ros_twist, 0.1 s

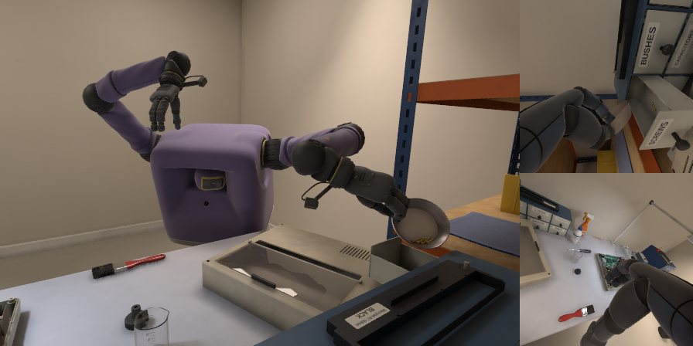R 477 9 368, 0 0 -100, 100 0 0, 83, tips 17 -11 104, 26 92 107, 7 92 107. L 595 562 211, -45 61 -65, -65 -72 -22, 0, tips 17 -35 104, 26 -47 106, 7 -47 106. Camera 1187 416 390, -96 -21 -18, -21 98 2

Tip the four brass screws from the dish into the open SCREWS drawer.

right_twist: {linear: {x: 0.000, y: 0.000, z: 0.000}, angular: {x: 0.00, y: 0.00, z: 0.00}}
right_gripper: {position: 0.083}
right_thumb: {thumb_x: 0.000, thumb_y: 0.000, thumb_z: 0.000}
right_index: {index_x: 0.000, index_y: 0.000, index_z: 0.000}
right_middle: {middle_x: 0.000, middle_y: 0.000, middle_z: 0.000}
left_twist: {linear: {x: 0.000, y: 0.000, z: 0.000}, angular: {x: 0.00, y: 0.00, z: 0.00}}
left_gripper: {position: 0.000}
left_thumb: {thumb_x: 0.000, thumb_y: 0.000, thumb_z: 0.000}
left_index: {index_x: 0.000, index_y: 0.000, index_z: 0.000}
left_middle: {middle_x: 0.000, middle_y: 0.000, middle_z: 0.000}
